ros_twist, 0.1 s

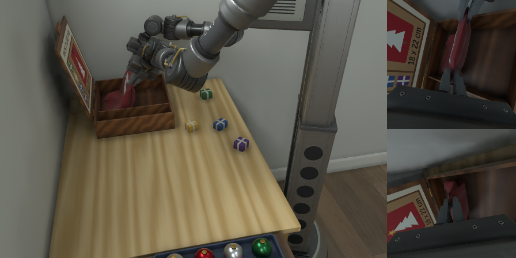R 629 -212 905, 51 21 -84, -77 -32 -55, 7. L 576 -85 908, 62 -15 -77, -77 -32 -55, 7. Base. Camera 70 1141 1610, 17 -79 -58, -98 -20 -2

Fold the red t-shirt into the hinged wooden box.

right_twist: {linear: {x: -0.044, y: -0.018, z: -0.044}, angular: {x: 0.00, y: 0.00, z: 0.00}}
right_gripper: {position: 0.007}
left_twist: {linear: {x: -0.041, y: -0.017, z: -0.040}, angular: {x: 0.00, y: 0.00, z: 0.00}}
left_gripper: {position: 0.007}
cmd_vel: {linear: {x: 0.000, y: 0.000}, angular: {z: 0.00}}
